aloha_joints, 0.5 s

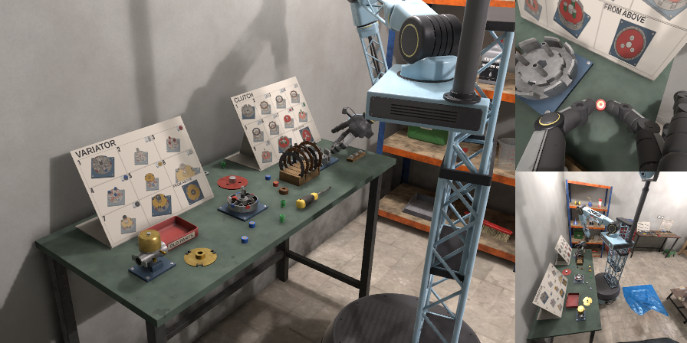R joints 49 72 -18 117 -68 -61 87, 423 -390 23, 65 16 -74, 24 -97 0, 16, tips 0 -21 176, 30 121 160, 0 18 178, -30 121 160. Torso joints 737. Camera -128 1570 832, 38 -82 -42, -91 -42 0
[0.853, 1.262, -0.317, 2.049, -1.188, -1.068, 1.526, 0.10, 0.000, -0.021, 0.176, 0.030, 0.121, 0.160, 0.000, 0.018, 0.178, -0.030, 0.121, 0.160, 0.737]

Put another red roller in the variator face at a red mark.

[0.846, 1.216, -0.335, 2.074, -1.256, -1.079, 1.521, 0.00, 0.000, -0.016, 0.174, 0.030, 0.117, 0.164, 0.000, 0.013, 0.176, -0.030, 0.113, 0.167, 0.737]
